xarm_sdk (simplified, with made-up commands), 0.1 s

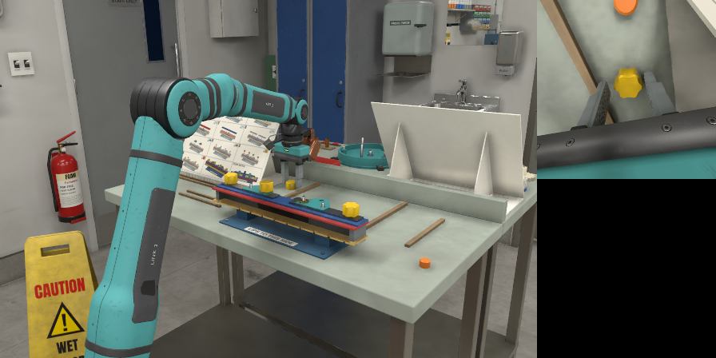R 834 -37 24, 0 0 -100, 31 95 0, 46. Base. Camera -461 -635 477, 85 44 -30, 46 -89 -3
arm.set_servo_cartesian([834.0, -37.2, 24.0, 179.9, -0.3, 162.1])
arm.set_gripper_position(354)
base.move(0.0, 0.0, 0.0)

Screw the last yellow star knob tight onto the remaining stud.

arm.set_servo_cartesian([834.2, -37.1, 15.1, 179.9, -0.2, 162.1])
base.move(-0.1, -0.1, 0.0)
